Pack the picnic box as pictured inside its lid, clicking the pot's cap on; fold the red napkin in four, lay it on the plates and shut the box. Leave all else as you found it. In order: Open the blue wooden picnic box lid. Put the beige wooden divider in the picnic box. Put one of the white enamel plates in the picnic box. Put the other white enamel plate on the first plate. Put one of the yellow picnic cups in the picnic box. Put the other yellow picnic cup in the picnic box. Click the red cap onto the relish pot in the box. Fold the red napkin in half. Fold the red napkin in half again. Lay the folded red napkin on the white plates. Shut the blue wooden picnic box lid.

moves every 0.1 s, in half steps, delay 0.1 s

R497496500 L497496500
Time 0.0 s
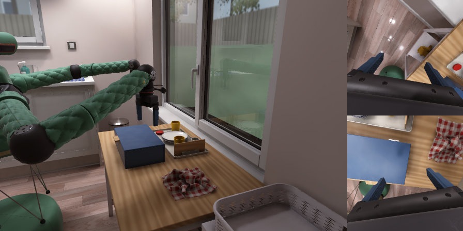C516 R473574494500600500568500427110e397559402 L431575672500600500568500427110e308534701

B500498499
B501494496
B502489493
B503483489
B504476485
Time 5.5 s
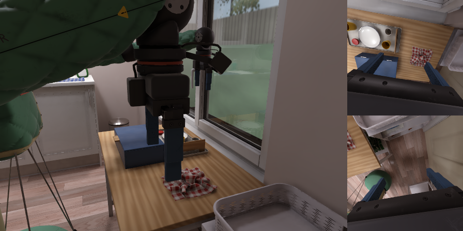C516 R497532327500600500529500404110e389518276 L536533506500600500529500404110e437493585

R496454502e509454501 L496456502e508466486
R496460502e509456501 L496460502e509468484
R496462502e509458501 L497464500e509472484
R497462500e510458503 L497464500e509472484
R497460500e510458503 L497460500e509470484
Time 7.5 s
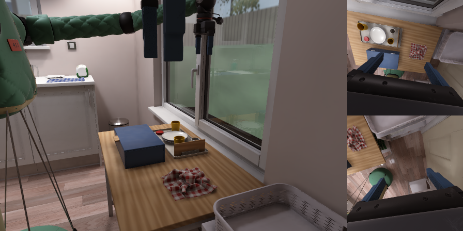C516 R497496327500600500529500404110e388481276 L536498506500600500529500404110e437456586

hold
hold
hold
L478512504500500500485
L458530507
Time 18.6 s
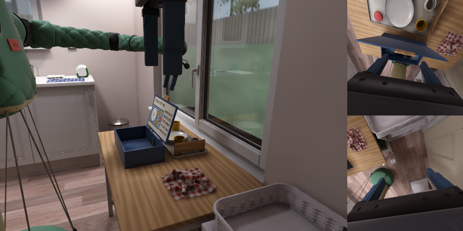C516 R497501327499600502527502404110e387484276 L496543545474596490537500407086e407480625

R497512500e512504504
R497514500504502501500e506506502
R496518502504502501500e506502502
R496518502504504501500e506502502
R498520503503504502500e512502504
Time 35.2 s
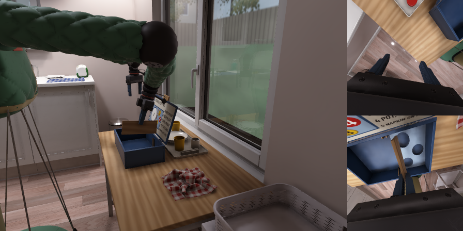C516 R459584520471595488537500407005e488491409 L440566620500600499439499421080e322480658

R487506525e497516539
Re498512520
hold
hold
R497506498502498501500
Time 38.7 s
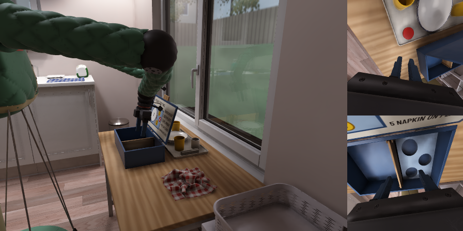C516 R463594514485598492551501414078e488489401 L472592602501594465495466406018e357498650

R566456404503462495500e497458412 L595564450472452497500
R565456406506462495500e492462408 L586560456475454497500
R565454406506460495500e487464407 L570548464481462496500
R565454406506462495500e483468414 L549530476485472497500
R564454403505460496500e478468411 L526514487491484496500e524524480
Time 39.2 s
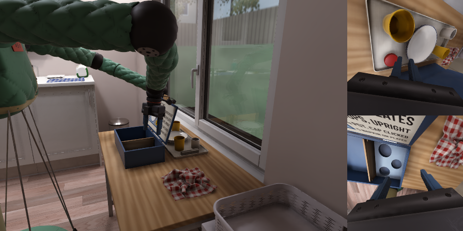C516 R481583490492599493578502438080e485477374 L494607591518584449529446421018e369512642

R563456405505462496500e476472414 Le515514489
R564456403506460495500e471478410
R565454406506462495500e467478415
R563456408505462496500e467480422
R560460413507464497500e465486426
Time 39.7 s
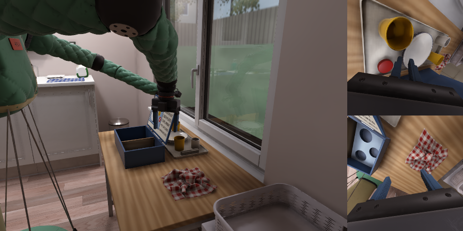C516 R498572466498600497595501468080e476470349 L496609590521583448531444424018e370512642

R549464432505472496500
R532478452504480498500
R516486474
hold
hold
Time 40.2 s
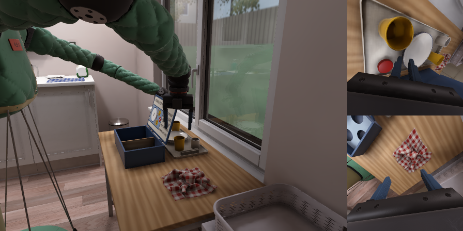C516 R507566453499600501599501487080e471468338 L496609590521583448531444424018e370512642

hold
hold
hold
R497498500
hold
hold
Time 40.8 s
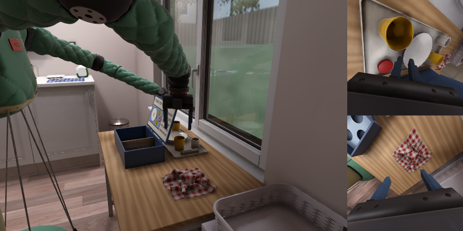C516 R507566453499600500599501486080e471468339 L496609590521583448531444424018e370512642

hold
L501508491
L506522482
L510532475
L512534477503500500500
L508530479
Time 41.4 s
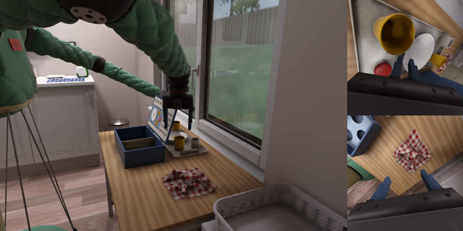C516 R507566453499600500599501486080e471468339 L498615586521583448531444423018e373516639

L504520483
L500508493500500500500
L500500497
hold
L498498499500500500482
hold
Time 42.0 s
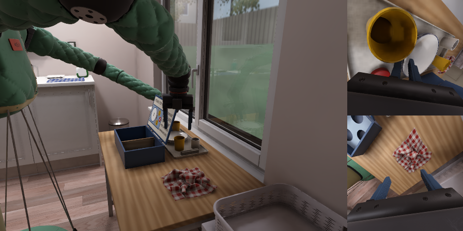C516 R507566453499600500599501486080e471468339 L499618584521583448531444423018e375518638

hold
hold
hold
hold
hold
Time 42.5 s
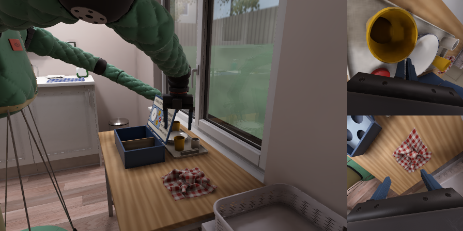C516 R507566453499600500599501486080e471468339 L499618584521583448531444423005e375518638

hold
L498474499
L498448499
L499420502e505466511
L496410502e502460514
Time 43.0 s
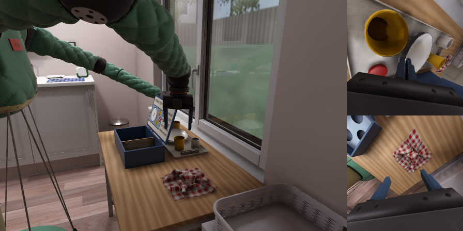C516 R507566453499600500599501486080e471468339 L499610584521583448531444423003e373514640

L490406510502498501500e493458517
L477412525502496501500e478462521
L456434552500492500500e453468528
L435458574500488500500e434476531
L422472589502486501500e421478532
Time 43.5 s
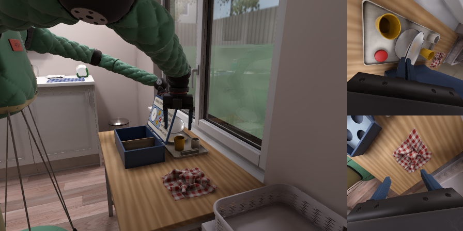C516 R507566453499600500599501486080e471468339 L491591594524584451536446424002e360502648

L420474588502486501500e421478527
L416470580502484501500
L411460567503482502500
L407448541503480502500
L404438520503480502500
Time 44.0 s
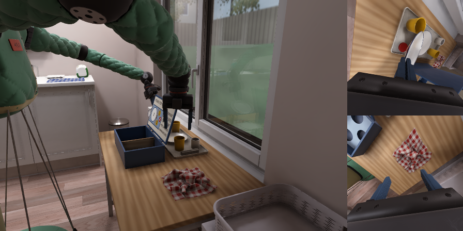C516 R507566453499600500599501486080e471468339 L469583613530586457548448429002e334493656

L405432496502482504500
L406426477502482504500
L414426458500480503500
L420432443502480501500
L429446424502480504500
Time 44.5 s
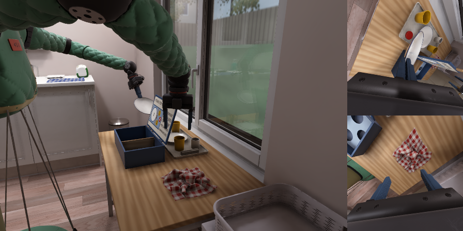C516 R507566453499600500599501486080e471468339 L446566606535587465561451438002e308483658

L439462410502478504500
L454482396502474504500e507498500
L469502389502474504500e538506502
L484520385502476504500
L494532385501478506500
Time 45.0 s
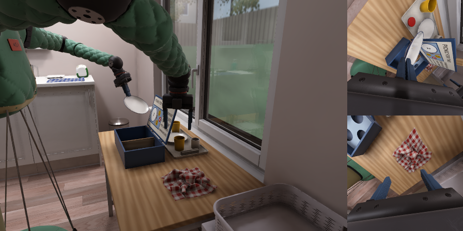C516 R507566453499600500599501486080e471468339 L435563581538589476575455452002e310483658

L500538387499478504500
L503538389500478503500
L501540395503478502500e611554489
L500540404503482502500e609554482
L499540436500488503500
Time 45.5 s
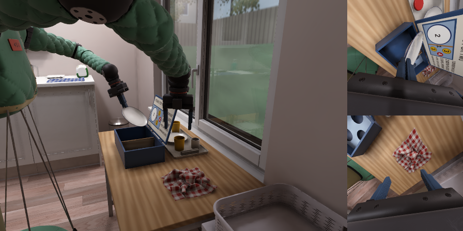C516 R507566453499600500599501486080e471468339 L436574554539591485585459466002e335496656

L499540470499494502500
L499526492
L497508498
hold
hold
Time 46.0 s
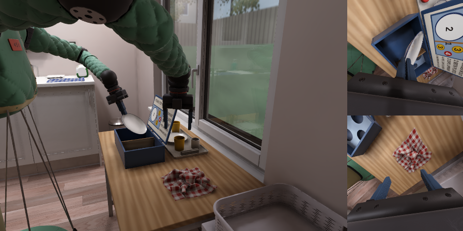C516 R507566453500600500599501486080e471468339 L436580550538591486586459469002e339500654

L500520500
L500544500
L498570499500500497500e514532490
L496582499e514538488
L494576501e511536488
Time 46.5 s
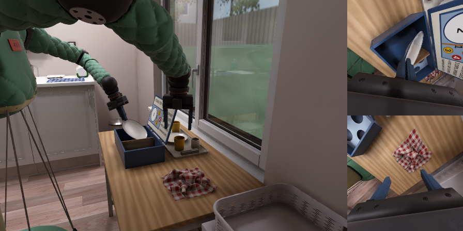C516 R507566453499600500599501486080e471468339 L436594550539591486585458469002e340506653

L490564503e510528490
L490558503
L489552505
L489550502
L492544501
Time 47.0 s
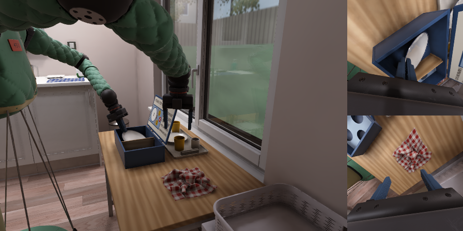C516 R507566453500600500599501486080e471468339 L434609551540591485585458469003e339512651

L493538503
R498498499 L493532503
L494518501
L498504499
hold
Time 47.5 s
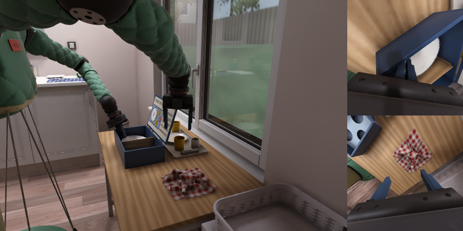C516 R507566453499600500599501486080e471468339 L433616552539591485585458469004e339516650

hold
L498500499502500501510
L498500499502500501508
hold
hold
L498496499
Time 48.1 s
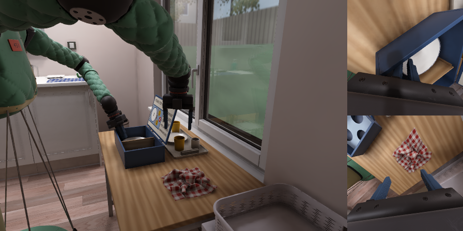C516 R507566453499600500599501486080e471468339 L433616552539591486585459469012e340516650

L494494501505500511500e528490498
L492494501508500520500
L492494501509500526500
L489494502509500526500
L492476501
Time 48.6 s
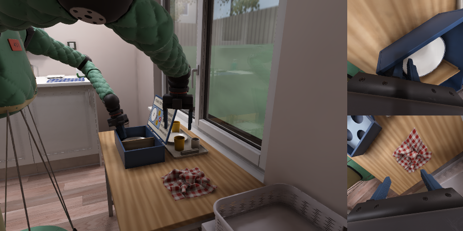C516 R507566453499600500599501486080e471468339 L431615552524597491591474467012e347513649

L496456499503500507500
L497440500e505474506
L498430499e503468510
L501430506501502498500e497466510
L507434515500506497506
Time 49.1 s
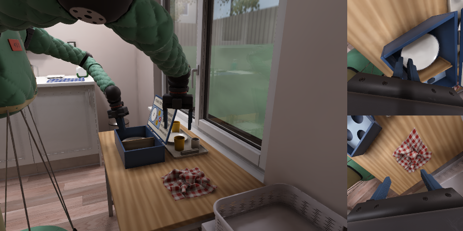C516 R507566453499600500599501486080e471468339 L431601553522597492591477466012e346506651

L519454538496516495500
L534478563494526491500
L547500583492532487500
L554512590490534486500
L564520585492534487500e495486504
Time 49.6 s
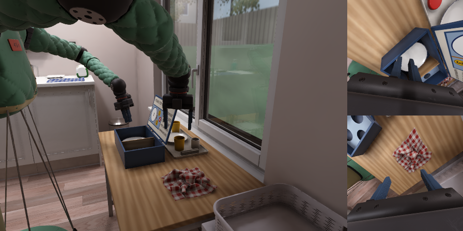C516 R507566453499600500599501486080e471468339 L440597569527595482579468448018e336498655

L577520577492532487500e521492498
L587518564493528490500e542504493
L591518558493526490500e555514488
L596520551494524491500e568520484
L598518545493522493500e573522481
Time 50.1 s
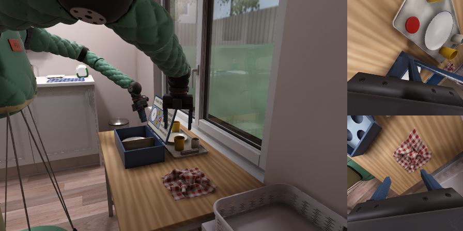C516 R507566453499600500599501486080e471468339 L463603586529590468561457433018e344498654

L602520536491524491500
L602522526491526491500
L600526508491530491500
L595526494489530492500
L573520483490526493500
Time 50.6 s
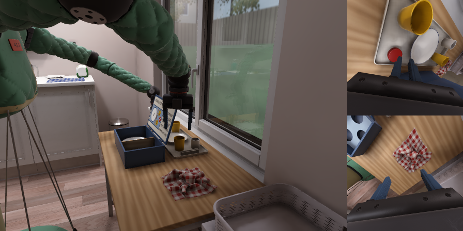C516 R507566453499600500599501486080e471468339 L490609592525585453540447425018e364510645

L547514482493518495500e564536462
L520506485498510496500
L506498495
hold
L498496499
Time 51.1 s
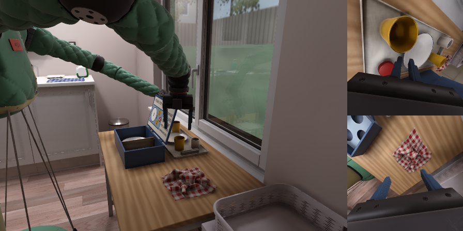C516 R507566453500600500599501486080e471468339 L496612589522583448532444424018e370513642

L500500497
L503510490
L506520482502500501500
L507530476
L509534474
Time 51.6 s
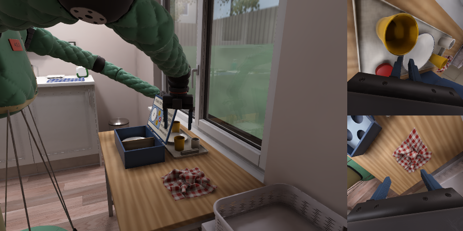C516 R507566453499600500599501486080e471468339 L498616586522583449532444424018e373516640

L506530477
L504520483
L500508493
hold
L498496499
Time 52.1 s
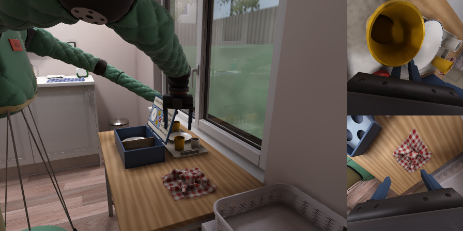C516 R507566453499600500599501486080e471468339 L499621583522583449532444424018e375519637

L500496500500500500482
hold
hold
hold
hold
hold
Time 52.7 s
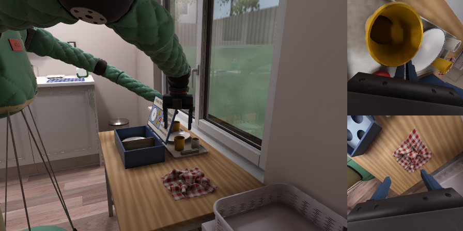C516 R507566453499600500599501486080e471468339 L499621583522583448533444424006e375519637

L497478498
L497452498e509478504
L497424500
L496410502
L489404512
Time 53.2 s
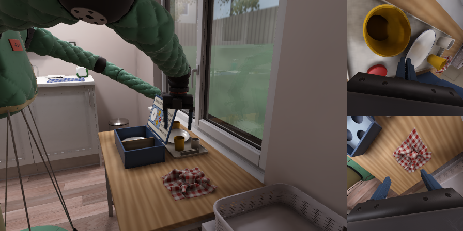C516 R507566453499600500599501486080e471468339 L499610583522583449533444424003e373512641

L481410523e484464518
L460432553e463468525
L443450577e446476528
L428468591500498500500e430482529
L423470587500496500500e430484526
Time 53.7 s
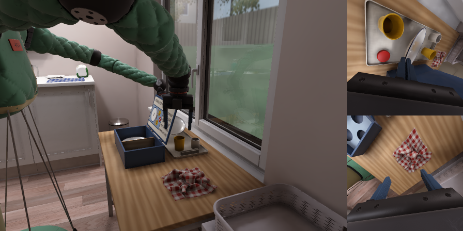C516 R507566453499600500599501486080e471468339 L490593595522583449533445423002e358502649

L414470579502490501500e421474527
L406470563502486501500
L397468542503480502500
L393466522504474505500
L389466504504468505500
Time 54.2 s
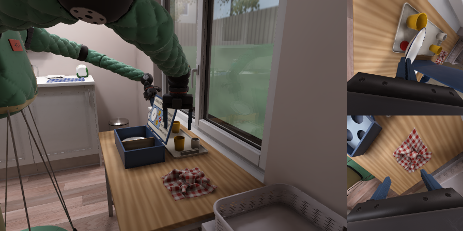C516 R507566453499600500599501486080e471468339 L466586612527585454543447427002e330493657

L389466490504466505500
L393468471504466505500
L399468455505464506500
L416472432504466505500
L431474414504466505500
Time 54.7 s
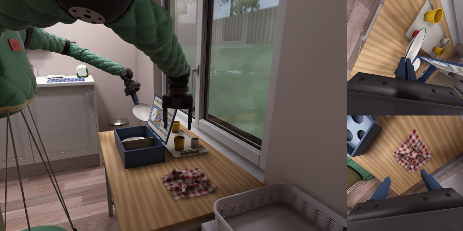C516 R507566453500600500599501486080e471468339 L439579606535588468566453442002e304484657

L456478397504470505500e503498502
L477482391502474504500e539508503
L496486384500480503500
L508490383500484503500
L516492381500486503500
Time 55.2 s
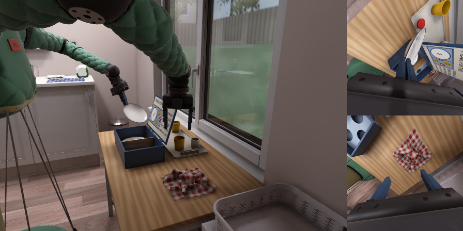C516 R507566453499600500599501486080e471468339 L431575580538590480580457458002e312487658

L517492380500486503500
L514492387502486501500e617542488
L513496399500488500500
L510512431500492500500
L503528465
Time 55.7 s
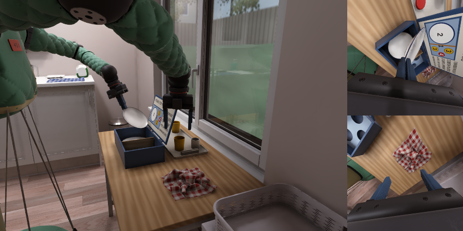C516 R507566453499600500599501486080e471468339 L436574552539591485585459468002e337498655

L498522489
hold
hold
hold
L498516499499500502500
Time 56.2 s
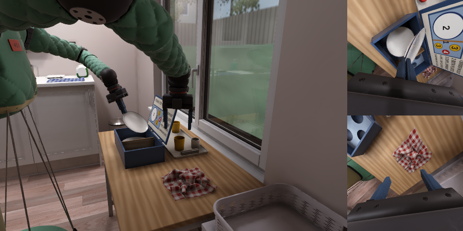C516 R507566453500600500599501486080e471468339 L436578550539591485585459468002e339500654

L498538496496500502500
L498560496492502501500
L495572497492504501500e507524493
L494572498492504501500
L494562498494504501500
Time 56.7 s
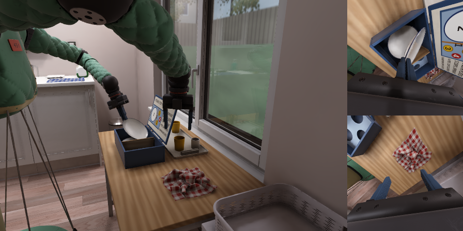C516 R507566453499600500599501486080e471468339 L436592549536591480586459469002e339505653

L490554500
L489548502
L489546505
L491544506499500502500e512514494
L493540503
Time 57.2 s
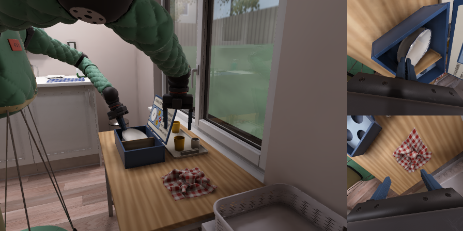C516 R507566453499600500599501486080e471468339 L434606550536590477585458469003e338510652

L494534501
L493530500502498501500
L493526500
L496514499502500501500
L498504499
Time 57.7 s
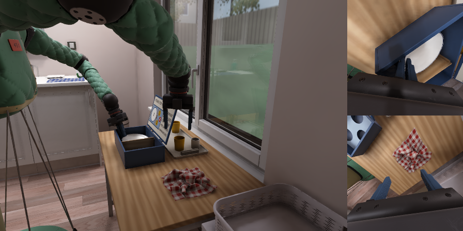C516 R507566453499600500599501486080e471468339 L432614550536591477586459469004e338514651

hold
hold
hold
R502508518504492501500 L498498499500500500510
R506520543510482500500e523516541 L498498499500500503508
R513536575517470500500 L494498501505500511500
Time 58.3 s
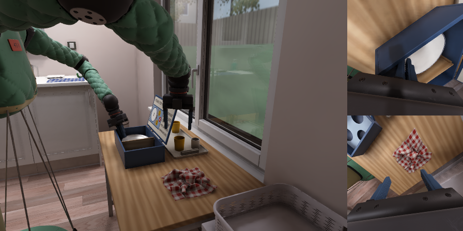C516 R507568456499600502600501490080e473470342 L432615550535591477586459469014e339513651

R519542597522462501500 L490496503508500520500
R523550609526456501500 L489494502509500526500
R525548613528454503500e534560580 L490490503509500526500
R523546612528454505500e531564588 L493476500506500516500e534486497
R519542612526456509500e527572590 L494458498
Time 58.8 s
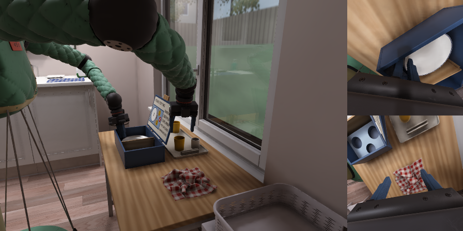C516 R513580482492597521596502526080e481482360 L431614551519597483592477467012e346511650

R511544611526456511500e522582597 L497438498
R503548613525456513500e518590606 L497430500502502501500
R498550609523458512500e511590611 L500426503502504501500
R495552610522458513500e505598624 L500428510502510501540
R493550603520460514500e497592625 L503436527503524500540
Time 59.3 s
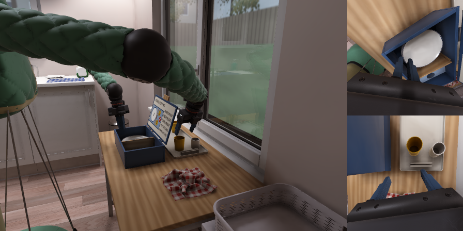C516 R515593511471590534579503562080e484502385 L430598552517597484591478465012e344503653

R489548598520462514500e490586631 L506444543504536501540
R489538578516470512500e488568614 L505456558506546502540
R493524551511480508500 L505466562508552503540
R495510524506490502500 L505470565508556503524
R497502508503496500500 L507468566508556503500
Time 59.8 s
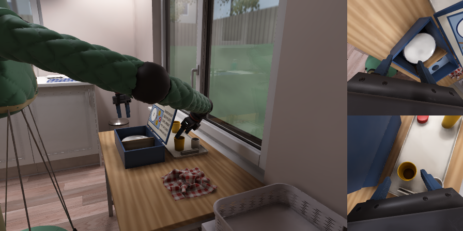C516 R514603531452581534559501581080e482516407 L432587565510598483572482433080e338492656

L507470569508556503500
L507472569509556501500
L509472570508556499500
L507472569508554499500
L507470569508554499500e496480502
